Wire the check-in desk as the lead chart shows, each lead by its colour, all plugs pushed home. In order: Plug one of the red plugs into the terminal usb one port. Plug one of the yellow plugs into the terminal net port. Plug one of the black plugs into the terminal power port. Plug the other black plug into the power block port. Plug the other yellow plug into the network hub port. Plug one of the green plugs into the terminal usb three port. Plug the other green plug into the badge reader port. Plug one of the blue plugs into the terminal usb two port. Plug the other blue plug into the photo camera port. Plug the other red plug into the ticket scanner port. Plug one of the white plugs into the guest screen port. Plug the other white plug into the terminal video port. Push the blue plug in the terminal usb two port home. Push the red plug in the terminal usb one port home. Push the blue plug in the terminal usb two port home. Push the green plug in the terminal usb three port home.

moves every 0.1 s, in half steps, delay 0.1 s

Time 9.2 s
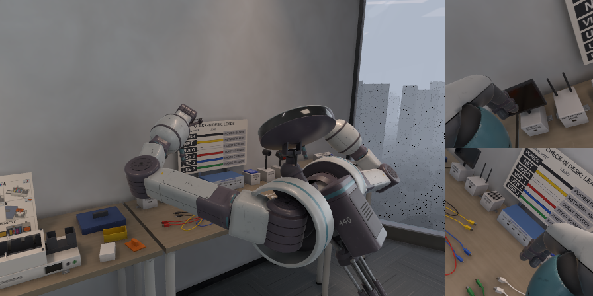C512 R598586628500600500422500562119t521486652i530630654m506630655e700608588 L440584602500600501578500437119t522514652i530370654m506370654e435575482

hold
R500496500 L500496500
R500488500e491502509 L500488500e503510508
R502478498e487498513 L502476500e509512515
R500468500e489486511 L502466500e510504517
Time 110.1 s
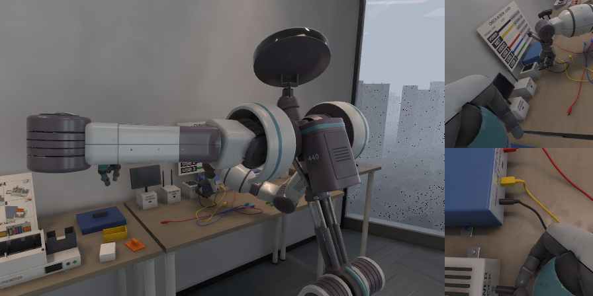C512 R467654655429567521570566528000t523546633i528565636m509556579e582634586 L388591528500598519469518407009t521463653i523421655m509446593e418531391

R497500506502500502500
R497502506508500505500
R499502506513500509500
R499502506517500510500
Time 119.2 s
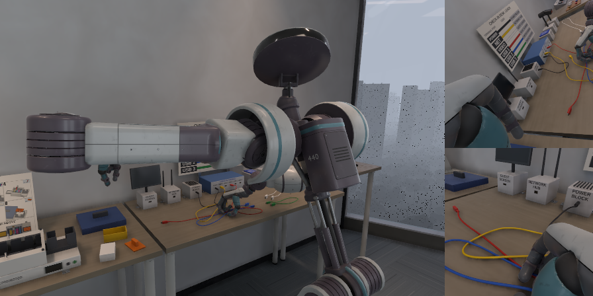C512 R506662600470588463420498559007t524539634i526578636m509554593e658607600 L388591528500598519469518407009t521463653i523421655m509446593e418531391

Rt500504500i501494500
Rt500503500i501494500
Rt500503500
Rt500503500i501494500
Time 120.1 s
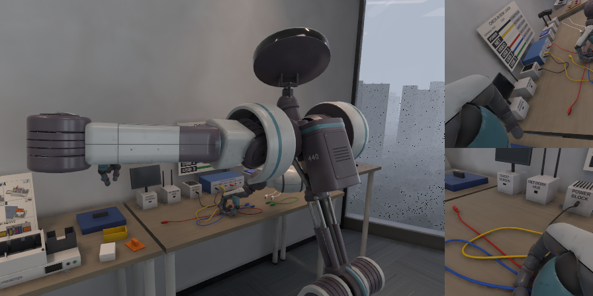C512 R506662600471588463420498559000t524546634i528566637m509554593e658607600 L388591528500598519469518407009t521463653i523421655m509446593e418531391

Ri501495497m500499496
hold
Rm500500496
Rm500500496
Rm500500496
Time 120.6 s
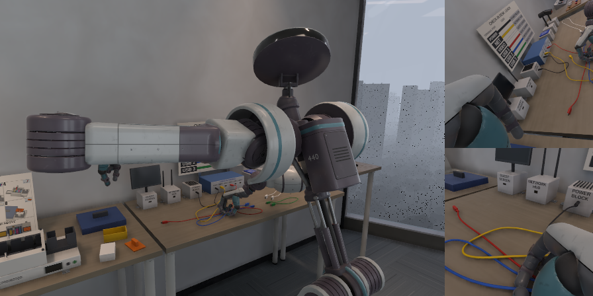C512 R506662600471588463420498559000t525547633i528565636m509554587e658607600 L388591528500598519469518407009t521463653i523421655m509446593e418531391

Rt500505498m500500496
R502496500m500500496
R504490500i500495497m500500496
R506478503500502500500m500501497
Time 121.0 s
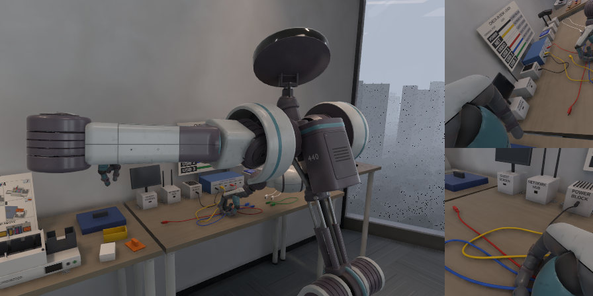C512 R506662600471588463420498559000t525547633i528565636m509554583e658607600 L388591528500598519469518407009t521463653i523421655m509446593e418531391

R510468503m500501498
R516456506500502500500m500501498
R521448508500504500500m500501498
R527442511500504500500
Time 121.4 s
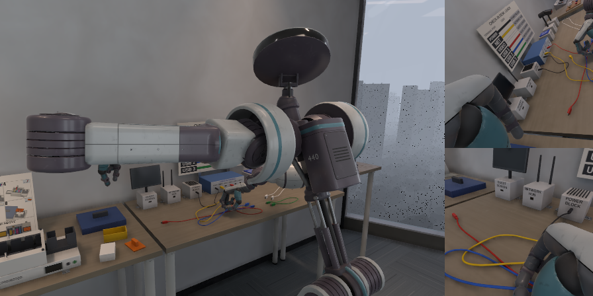C512 R509652601470588464421498561000t524547633i528565636m509555579e662602601 L388591528500598519469518407009t521463653i523421655m509446593e418531391

R531438513500504498500
R535438514500504498500t500506498
R537438514500504500500t500506497i501494496
R541440516498504500500
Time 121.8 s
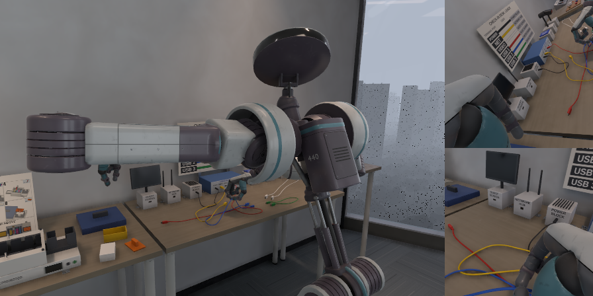C512 R517639604469588465423498564000t524548633i528565636m509556579e670593602 L388591528500598519469518407009t521463653i523421655m509446593e418531391

R539444516498504500500e538444502
R529458511500504500500t501507497i502493496
R517474508
R508490503
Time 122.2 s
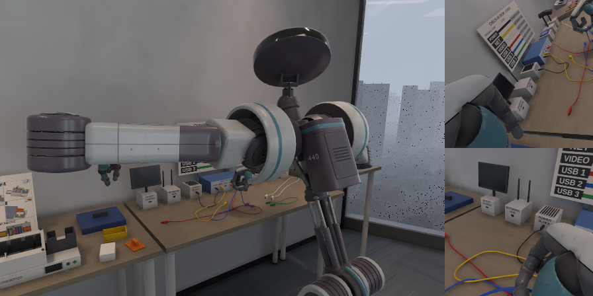C512 R523630606468588466425498566000t525548633i528564635m509556579e675585602 L388591528500598519469518407009t521463653i523421655m509446593e418531391

hold
R500500500i500493496
hold
hold
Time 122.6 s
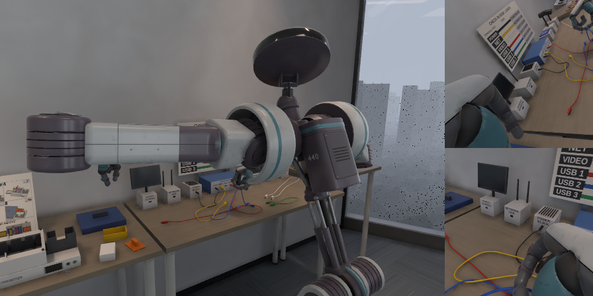C512 R524629607468588466425498566000t525548633i529564635m509556579e676583602 L388591528500598519469518407009t521463653i523421655m509446593e418531391

hold
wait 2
R502494500
R506484499
R511466495500502500500
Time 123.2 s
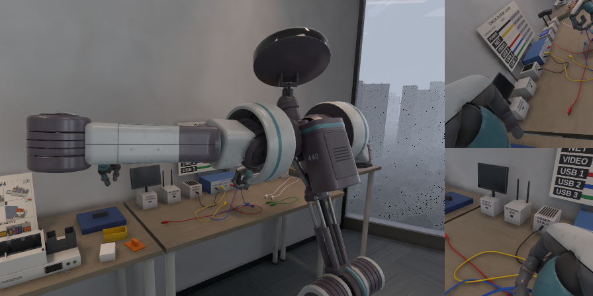C512 R524629607468588466425498566000t524548633i528564635m509556579e676583602 L388591528500598519469518407009t521463653i523421655m509446593e418531391

R515454493500504500500
R513446493
R511446493498502500500
R507444495498504500500
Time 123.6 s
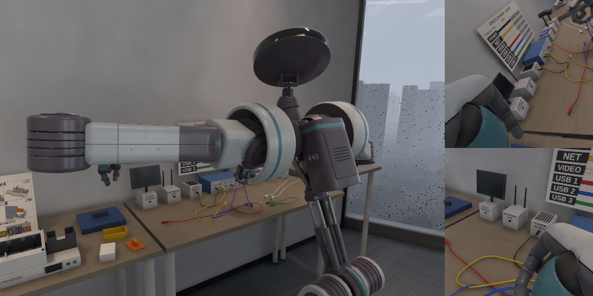C512 R526620605467588467426498568000t524548633i528564635m509556579e679578602 L388591528500598519469518407009t521463653i523421655m509446593e418531391

R505446494
R503446494500502500500
R501448494500502498500
R500460496
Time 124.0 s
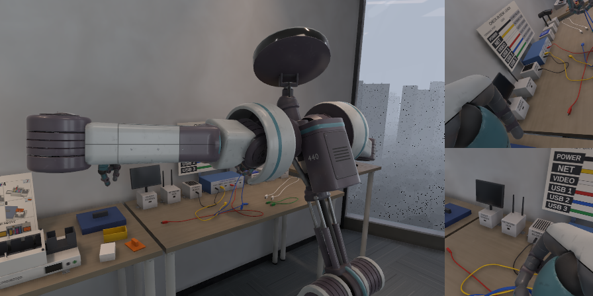C512 R527608604466588467428498569000t524548633i528564635m509556579e680574603 L388591528500598519469518407009t521463653i523421655m509446593e418531391

R498474498
R498490498
hold
R500500500
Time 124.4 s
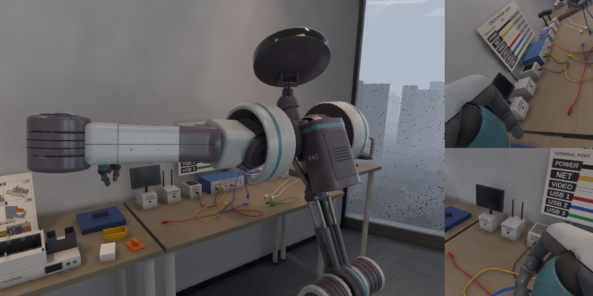C512 R527602603467589467428499570000t524548633i528564635m509556579e679573604 L388591528500598519469518407009t521463653i523421655m509446593e418531391

hold
R500500500500502502500
hold
R500500500500500500500
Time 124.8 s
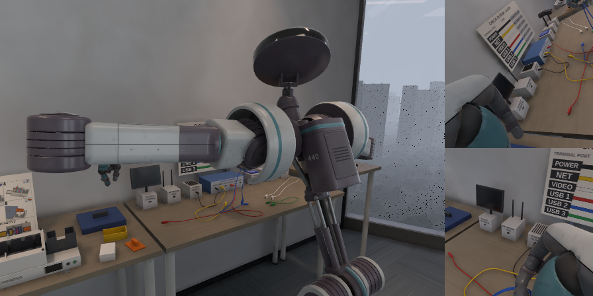C512 R527602603466588467429499570000t524548633i528564635m509556579e679573604 L388591528500598519469518407009t521463653i523421655m509446593e418531391

hold
hold
hold
hold
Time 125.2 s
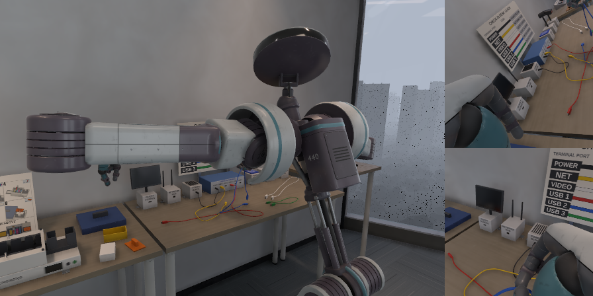C512 R527602603466588467429499570000t524548633i528564635m509556579e679573604 L388591528500598519469518407009t521463653i523421655m509446593e418531391

hold
hold
hold
hold
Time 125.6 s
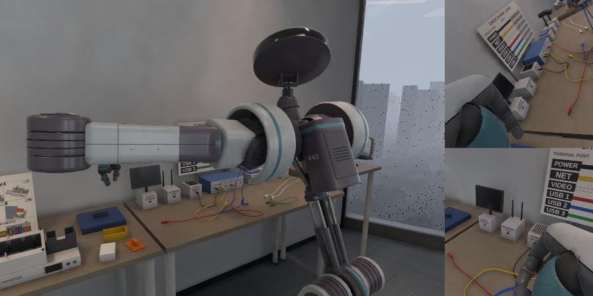C512 R527602603466588467429499570000t524548633i528564635m509556579e679573604 L388591528500598519469518407009t521463653i523421655m509446593e418531391

hold
hold
hold
hold
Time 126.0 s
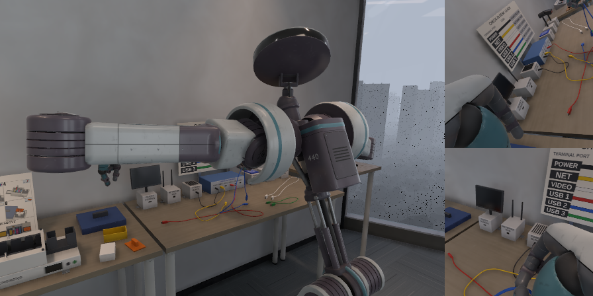C512 R527602603466588467429499570000t524548633i528564635m509556579e679573604 L388591528500598519469518407009t521463653i523421655m509446593e418531391

hold
hold
hold
hold
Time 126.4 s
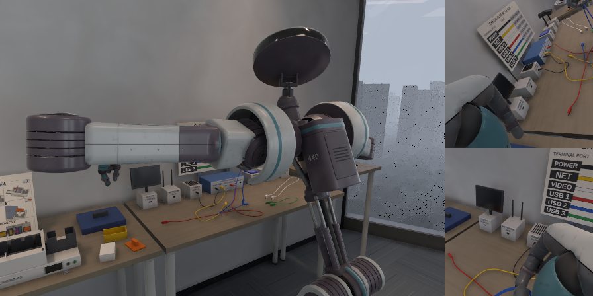C512 R527602603466588467429499570000t524548633i528564635m509556579e679573604 L388591528500598519469518407009t521463653i523421655m509446593e418531391

hold
hold
hold
hold
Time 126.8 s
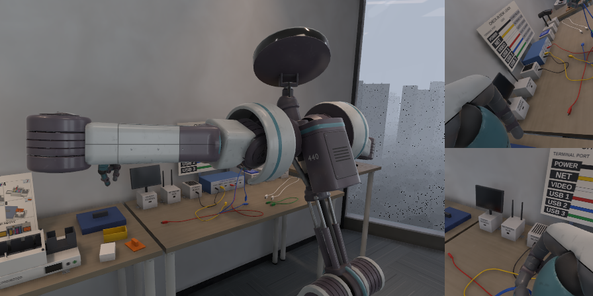C512 R527602603466588467429499570000t524548633i528564635m509556579e679573604 L388591528500598519469518407009t521463653i523421655m509446593e418531391

hold
hold
hold
hold
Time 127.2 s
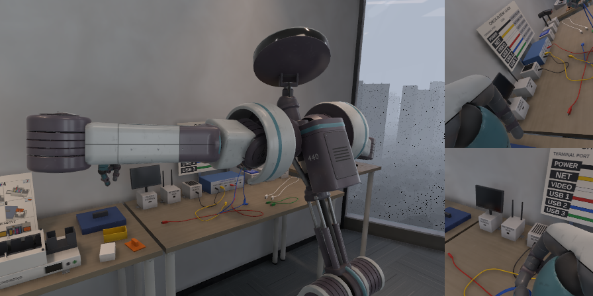C512 R527602603466588467429499570000t524548633i528564635m509556579e679573604 L388591528500598519469518407009t521463653i523421655m509446593e418531391

hold
hold
hold
hold
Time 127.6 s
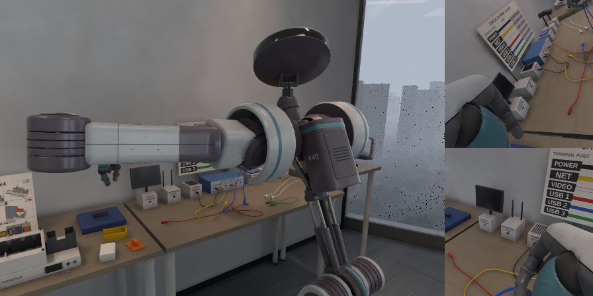C512 R527602603466588467429499570000t524548633i528564635m509556579e679573604 L388591528500598519469518407009t521463653i523421655m509446593e418531391

hold
hold
hold
hold
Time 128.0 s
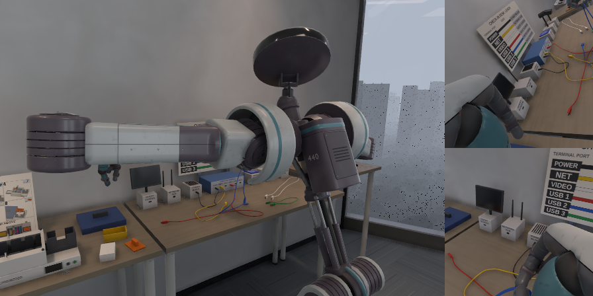C512 R527602603466588467429499570000t524548633i528564635m509556579e679573604 L388591528500598519469518407009t521463653i523421655m509446593e418531391

hold
hold
hold
hold
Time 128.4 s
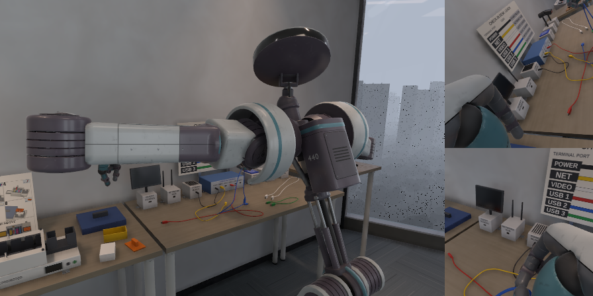C512 R527602603466588467429499570000t524548633i528564635m509556579e679573604 L388591528500598519469518407009t521463653i523421655m509446593e418531391

hold
hold
R502500504
R503500510
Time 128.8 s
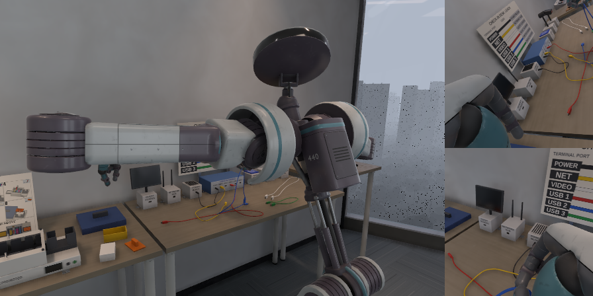C512 R527602603466588467429499570000t524548633i528564635m509556579e679573604 L388591528500598519469518407009t521463653i523421655m509446593e418531391

R504500519
R506502525
R509502535500502500500e512486497
R512504545e510482497
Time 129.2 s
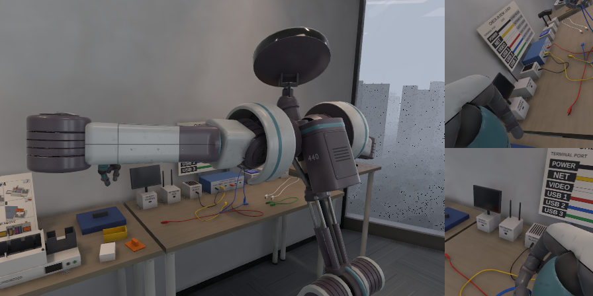C512 R528602608466588467429499570000t524548633i528564635m509556579e681571604 L388591528500598519469518407009t521463653i523421655m509446593e418531391

R515504556
R516506564500502500500
R519506572
R520506580500502500500
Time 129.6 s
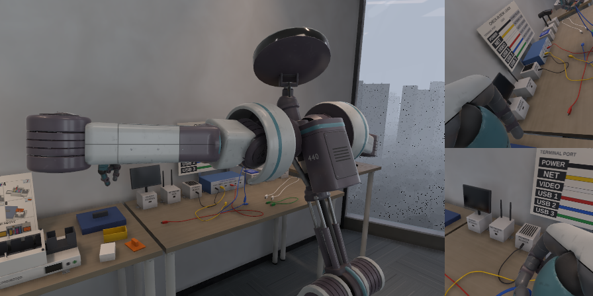C512 R531603621466588468430499571000t524548633i528564635m509556579e682568603 L388591528500598519469518407009t521463653i523421655m509446593e418531391

R522506585
R520506582500502500500
R518506576
R517506568502504500500
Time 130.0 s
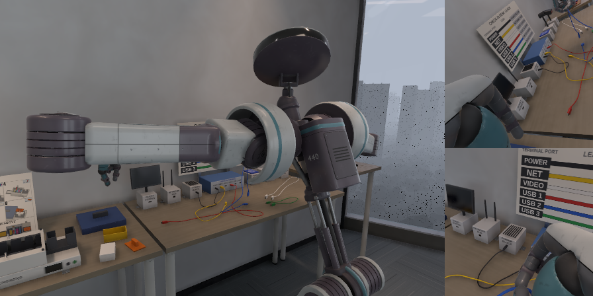C512 R536604638466588468430499572000t524548633i528564635m509556579e682568603 L388591528500598519469518407009t521463653i523421655m509446593e418531391

R514504558
R511504547
R508502539
R507502531
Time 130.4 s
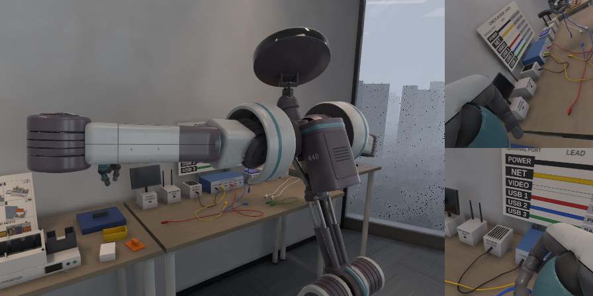C512 R538605651465588468431499573000t524548633i528564635m509556579e681569604 L388591528500598519469518407009t521463653i523421655m509446593e418531391

R506500521
R503500512
hold
hold
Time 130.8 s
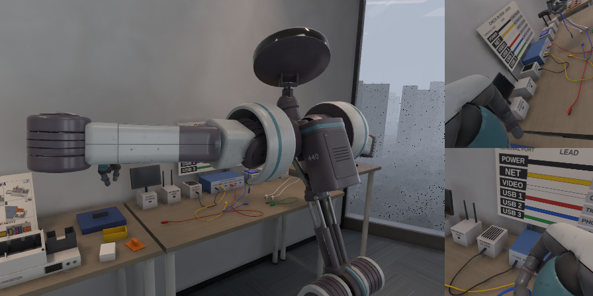C512 R539605655465588469431498573000t524548633i528564635m509556579e680570604 L388591528500598519469518407009t521463653i523421655m509446593e418531391

hold
hold
hold
hold
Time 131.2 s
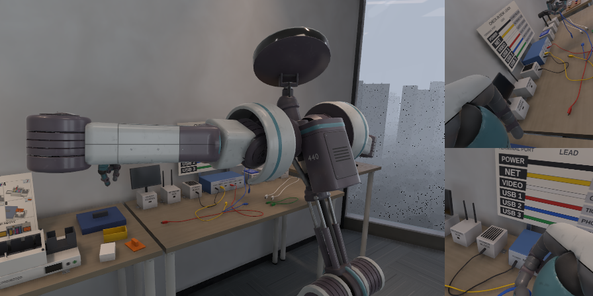C512 R539605654465588469431498573000t524548633i528564635m509556579e680570604 L388591528500598519469518407009t521463653i523421655m509446593e418531391

hold
hold
R500506500
R498512500
R494524499500502502500
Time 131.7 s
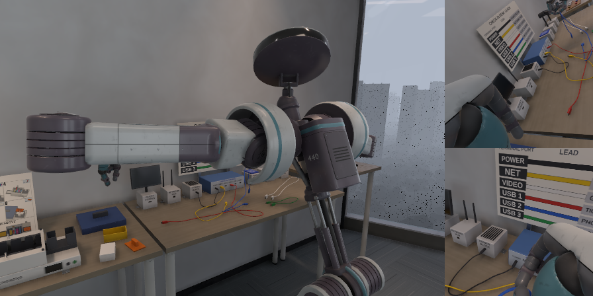C512 R539606654465588469431498573000t524548633i528564635m509556579e680570604 L388591528500598519469518407009t521463653i523421655m509446593e418531391

R490534499500504502500
R478544498500504500500e485516507
R466546495500504500500
R455542491500504500500
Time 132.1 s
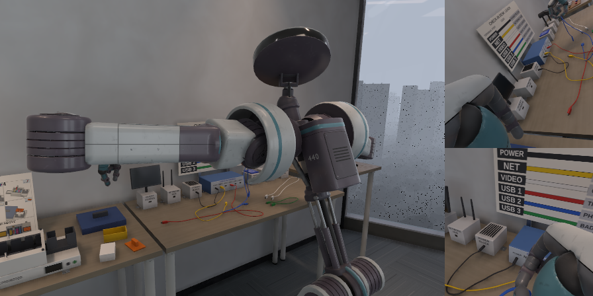C512 R536614654464588469433498574000t524548633i528564635m509556579e677574605 L388591528500598519469518407009t521463653i523421655m509446593e418531391

R449536491500506500500
R445534490
R447534491502504500500
R448534493502506498500
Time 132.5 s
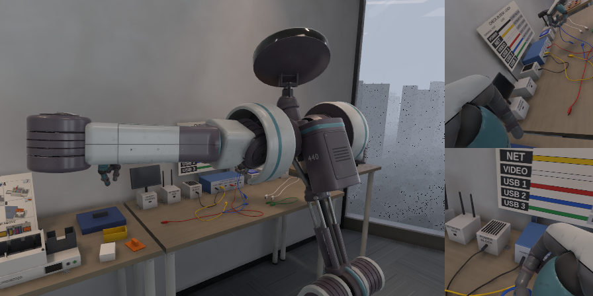C512 R526621652463588470435499576000t524548633i528564635m509556579e671580607 L388591528500598518469517407009t521463653i523421655m509446593e418531391

R448538493500506498500
R450540493500506500500
R452542493
R452542493502504500500
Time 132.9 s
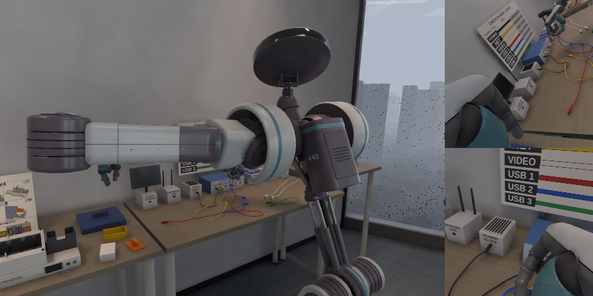C512 R515629651462588471438499579000t524548633i528564635m509556579e661589609 L388591528500598518469517407009t521463653i523421655m509446593e418531391

R452544493502506500500
R456546494502506500500
R458546494500506500500e464530500
R462550494
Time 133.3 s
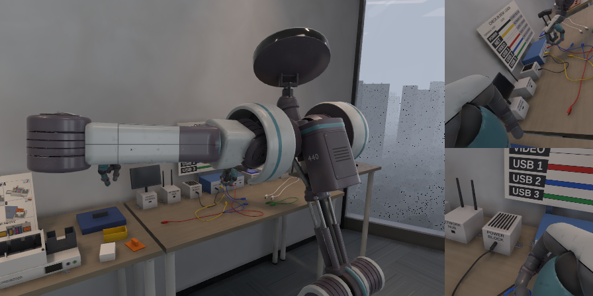C512 R504640649461588473441499581000t524548633i528564635m509556579e650599610 L388591528500598518469517407009t521463653i523421655m509446593e418531391

R464550494502504500500
R471550493502506500500
R479542494
R486530495
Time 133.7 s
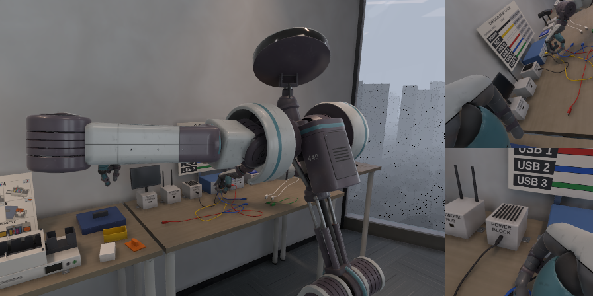C512 R496651648460588474444499583000t524548633i528564635m509556579e643605608 L388591528500598518469517407009t521463653i523421655m509446593e418531391

R492518497500502500500
R496510498
hold
hold
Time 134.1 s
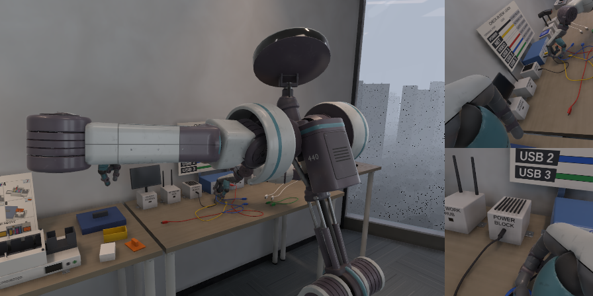C512 R495654648460588475445499583000t524548633i528564635m509556579e642607607 L388591528500598519469518407009t521463653i523421655m509446593e418531391

hold
R500506500t501505497i501495497m500500501
R500510500t500499499i500503499m500499506
R500512500t500492500i499511500m499501509
R500510500t500490500i498514500m500499512
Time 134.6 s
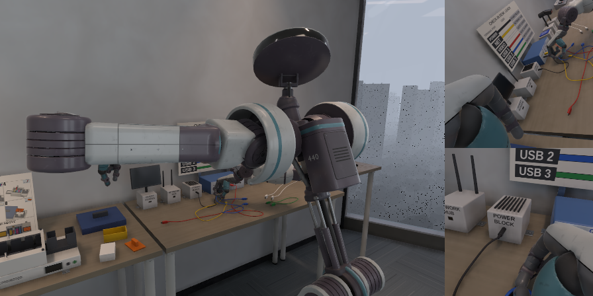C512 R495656648460588475445499583000t524547633i528567635m509555582e642608607 L388591528500598519469518407009t521463653i523421655m509446593e418531391

R500506500t500490501i498512500m500499509
Rt500495500i499506500
Ri500501500
hold
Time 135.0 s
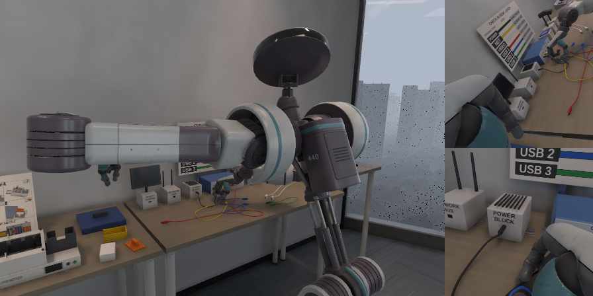C512 R495657648460588475445499583009t524537633i526580635m509554592e642608607 L388591528500598519469518407009t521463653i523421655m509446593e418531391

hold
R500484500
R504464498
R521440488e529470507
R543428472502498502500e556462502
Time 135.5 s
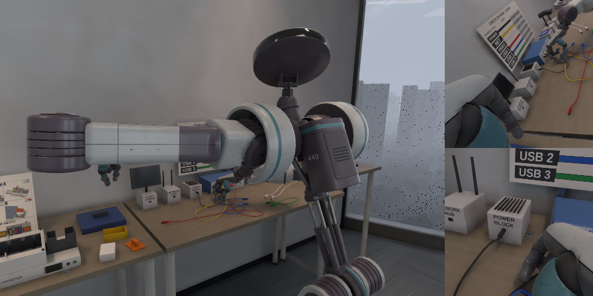C512 R495653648460588475445499583009t524537633i526579635m509554593e643607607 L388591528500598519469518407009t521463653i523421655m509446593e418531391

R564442458511494515500e595466479
R577472449519492526500e619476454
R571492453519502528500e608488443
R556500461513514527500e583504438
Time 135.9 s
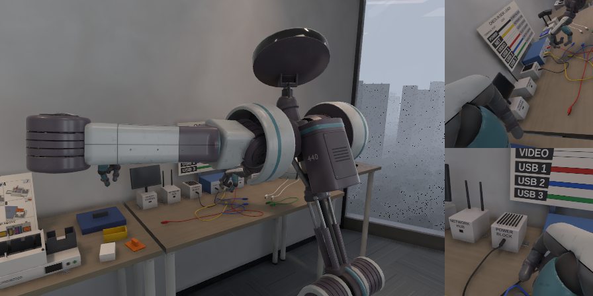C512 R507642640452586481443486581009t524537633i526579635m509554593e661600603 L388591528500598519469518407009t521463653i523421655m509446593e418531391

R546508464510522525500e565520434
R542510466504532519500e549534433
R540508466499542514500e531554427
R539506468495550512500e512574421
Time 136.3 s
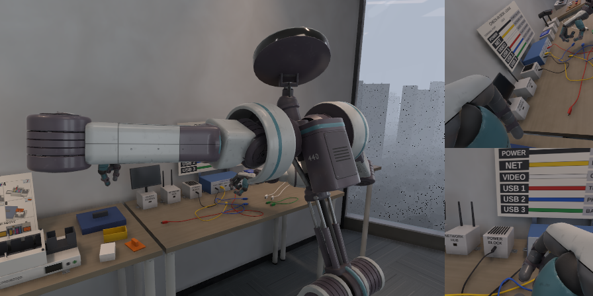C512 R518642633437577496460472587009t524537633i526579635m509554593e676603590 L388591528500598519469518407009t521463653i523421655m509446593e418531391

R539506468489556505500
R537506468484560496500
R533506469479560490500
R531508471475558485500e427580469
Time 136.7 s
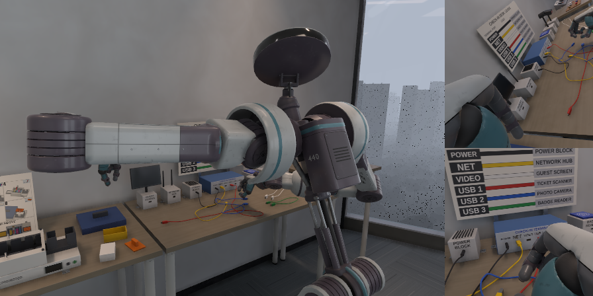C512 R527642627437576518503480598009t524537633i526579635m509554593e672623572 L388591528500598519469518407009t521463653i523421655m509446593e418531391

R531508473474556483500e413572481
R533510473474548483500e419560486
R533514473478536484500e441542488
R526516479485522486500e467524491
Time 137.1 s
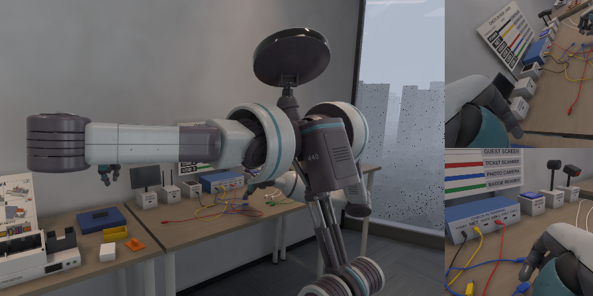C512 R534644622451584523535494593009t524537633i526579635m509554593e661633569 L388591528500598519469518407009t521463653i523421655m509446593e418531391

R517520488e489510491
R509522493e501504492
R502512498498502498500e500502498
hold
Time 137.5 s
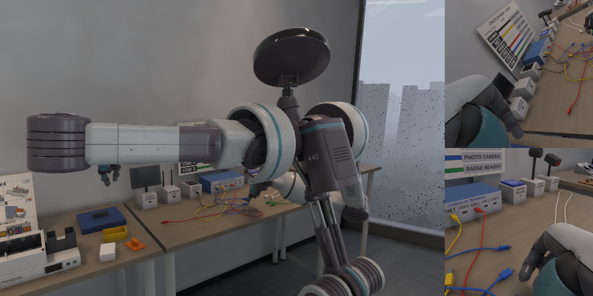C512 R539648619458588522544498590009t524537633i526579635m509554593e658636566 L388591528500598519469518407009t521463653i523421655m509446593e418531391

R498500500500500500500
hold
hold
R494506503500506500500
